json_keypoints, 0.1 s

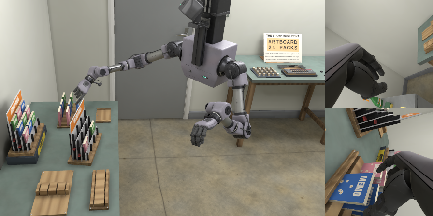R 547 -620 134, 51 -39 -77, 69 72 9, 57, tips 15 -3 124, 25 95 126, 5 43 74, -11 40 66, -27 38 60. L 539 354 294, 55 21 -80, -83 24 -51, 14, tips 15 -32 124, 22 -62 125, 5 -61 125, -12 -62 122, -31 -63 110. Base. Camera 1601 1037 1189, -66 -57 -50, -68 73 6
{"right": {"points": [486.1, -572.9, 226.2, 520.1, -647.7, 130.7, 573.2, -592.5, 137.3], "thumb": [15.0, -2.8, 124.3], "index": [24.9, 95.0, 125.8], "middle": [5.0, 43.3, 73.9], "ring": [-11.3, 40.3, 65.8], "little": [-27.1, 37.7, 59.6]}, "left": {"points": [472.8, 328.5, 390.3, 525.0, 358.4, 285.0, 553.4, 350.2, 302.3], "thumb": [15.1, -32.2, 124.1], "index": [21.8, -61.9, 125.2], "middle": [5.0, -61.0, 124.9], "ring": [-12.1, -62.0, 122.0], "little": [-31.3, -62.5, 109.7]}, "base": [0.0, 0.0, 0.000]}

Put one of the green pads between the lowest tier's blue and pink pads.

{"right": {"points": [486.3, -572.4, 213.5, 519.8, -648.0, 118.3, 573.1, -592.5, 124.3], "thumb": [15.1, -3.1, 124.4], "index": [24.8, 94.9, 125.8], "middle": [5.0, 43.5, 73.2], "ring": [-11.4, 40.3, 65.8], "little": [-27.1, 37.7, 59.2]}, "left": {"points": [472.8, 328.8, 390.5, 524.8, 358.7, 285.2, 553.6, 350.4, 302.7], "index": [22.1, -62.5, 125.3], "middle": [5.0, -61.1, 124.9], "ring": [-12.3, -62.1, 122.0], "little": [-31.3, -62.0, 109.2]}}
